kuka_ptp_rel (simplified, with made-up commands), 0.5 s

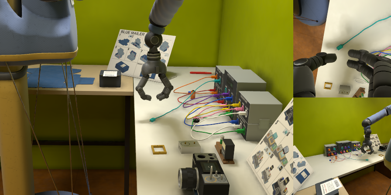R joints 98 49 -121 136 -74 -17 171, 493 -283 98, 3 -10 -99, 100 7 2, 27, tips 0 -25 159, 15 24 160, -15 24 160. Torso joints 799. Base. Camera 89 -1874 640, 21 93 -31, 98 -22 3

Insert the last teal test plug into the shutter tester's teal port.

PTP_REL {A1 -9.54, A2 2.75, A3 10.32, A4 -0.87, A5 -6.64, A6 -1.84, A7 2.00}
SET_torso({t1 1.0})
SET_base({forward -0.1, left 0.0, turn_left 0.00})
